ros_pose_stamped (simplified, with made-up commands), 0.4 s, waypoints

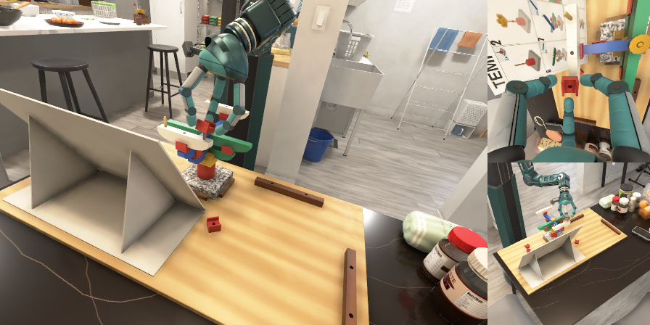R 512 -118 248, 25 -23 -94, -38 87 -32, 44, tips 0 -30 152, 26 15 152, -26 15 152. Base. Camera 955 -104 444, -83 13 -54, 8 99 12
pose: {position: {x: 0.5117, y: -0.1176, z: 0.2483}, orientation: {x: -0.214, y: 0.961, z: -0.143, w: 0.098}}
gripper: {position: 0.0438}
thumb: {thumb_x: 0.0000, thumb_y: -0.0304, thumb_z: 0.1525}
index: {index_x: 0.0261, index_y: 0.0151, index_z: 0.1524}
middle: {middle_x: -0.0261, middle_y: 0.0151, middle_z: 0.1521}
base: {forward: 0.0000, left: 0.0000, turn_left: 0.000}

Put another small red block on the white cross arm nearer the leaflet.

pose: {position: {x: 0.5115, y: -0.1175, z: 0.2441}, orientation: {x: -0.214, y: 0.961, z: -0.143, w: 0.099}}
gripper: {position: 0.0442}
thumb: {thumb_x: 0.0000, thumb_y: -0.0297, thumb_z: 0.1526}
index: {index_x: 0.0254, index_y: 0.0153, index_z: 0.1524}
middle: {middle_x: -0.0266, middle_y: 0.0149, middle_z: 0.1522}
base: {forward: -0.0001, left: 0.0000, turn_left: 0.000}
